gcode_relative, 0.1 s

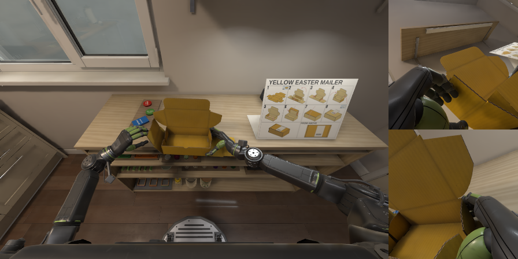R 479 -60 883, 7 92 -39, 99 -4 10, 96, tips 15 -22 117, 22 120 114, 5 115 121, -12 114 119, -28 110 98. L 463 219 934, 60 -69 -41, -17 39 -91, 39, tips 15 -20 125, 21 -73 125, 4 -73 125, -12 -74 122, -27 -76 109. Base. Head 0 49. Camera 99 0 1406, 66 0 -75, 0 -100 0

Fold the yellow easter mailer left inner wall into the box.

T1 G91 G1 X0.1 Y0.4 Z0.0
T2 G91 G1 X1.3 Y-2.0 Z0.6 A0.1 B-0.2 C0.1 S39.7
